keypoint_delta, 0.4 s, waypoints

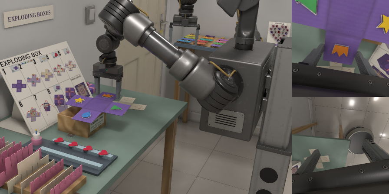R 199 380 1757, 0 100 0, 99 0 -10, 110. L -126 529 1389, 1 100 0, -93 1 38, 80. Base. Camera 653, 2 36 93, 100 -5 0

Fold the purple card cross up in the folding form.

R500500500 L448520512503499502492501499 B500500500
